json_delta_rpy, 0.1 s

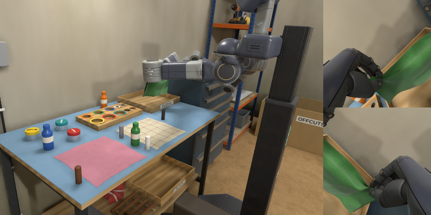R 619 -172 177, 36 0 -93, 91 21 35, 0, tips 17 40 124, 21 54 126, 3 51 125, -12 47 121, -28 49 110. L 616 9 178, 36 0 -93, -91 21 -35, 3, tips 15 -46 122, 21 -61 125, 4 -67 125, -13 -61 122, -27 -62 110. Base. Camera -238 1110 501, 54 -78 -33, -81 -59 7

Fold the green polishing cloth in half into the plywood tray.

{"right": {"position": {"x": 2.8, "y": -0.4, "z": 0.2}}, "left": {"position": {"x": 2.8, "y": -0.6, "z": 0.0}, "rotation": {"roll": -0.1, "pitch": -0.4, "yaw": 0.0}, "grip": 0.00}}
